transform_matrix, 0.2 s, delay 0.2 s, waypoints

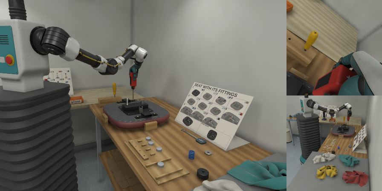R 652 -295 232, -1 3 -100, 71 70 1, 36, tips 15 21 124, 21 72 125, 4 73 125, -12 65 121, -27 68 109. Base. Camera -657 -820 473, 92 31 -26, 32 -95 2
matrix: -0.701 0.713 -0.007 0.652 0.713 0.701 0.025 -0.295 0.023 0.013 -1.000 0.232; gripper: 0.036; thumb: 0.015 0.021 0.124; index: 0.021 0.072 0.125; middle: 0.004 0.073 0.125; ring: -0.012 0.065 0.121; little: -0.027 0.068 0.109
base: 0.000 0.000 0.000

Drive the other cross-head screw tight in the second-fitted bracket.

matrix: -0.708 0.706 -0.014 0.651 0.706 0.708 0.026 -0.295 0.028 0.009 -1.000 0.224; gripper: 0.021; thumb: 0.017 0.055 0.113; index: 0.020 0.050 0.119; middle: 0.005 0.060 0.121; ring: -0.011 0.066 0.122
base: -0.001 0.000 0.000
